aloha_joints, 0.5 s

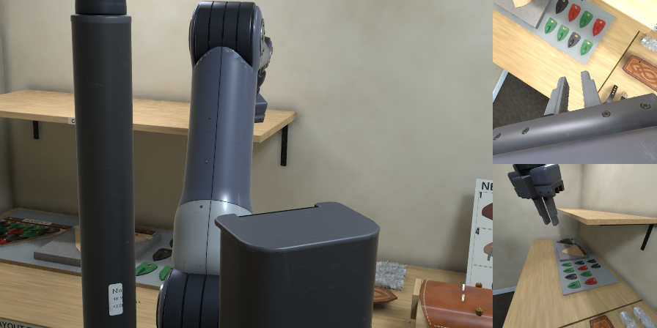R joints 31 28 65 15 68 -38, 563 -242 370, 41 3 -91, 6 -100 0, 21. Torso joints 511. Base. Camera -656 289 684, 87 -41 -25, -42 -91 3
[0.541, 0.493, 1.128, 0.253, 1.179, -0.662, 0.19, 0.511, 0.000, 0.000, 0.000]

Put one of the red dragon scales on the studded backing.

[0.540, 0.491, 1.118, 0.252, 1.190, -0.658, 0.19, 0.472, 0.000, 0.000, 0.000]
